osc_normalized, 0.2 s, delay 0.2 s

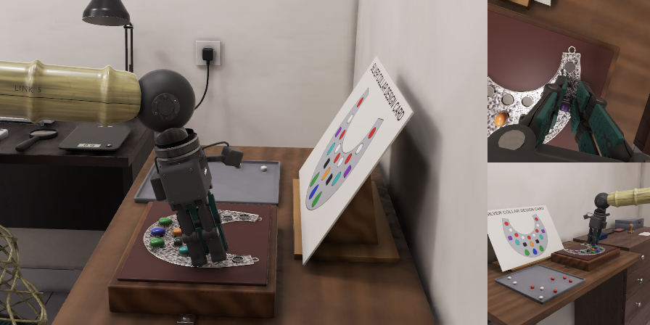R 876 -452 919, 25 5 -97, 17 -99 0, 18. Base. Camera 1123 -1292 1380, -21 91 -35, 97 23 1

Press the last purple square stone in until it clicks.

[0.016, 0.003, 0.029, 0.000, 0.000, 0.000, 0.68, 0.000, 0.000, 0.000]
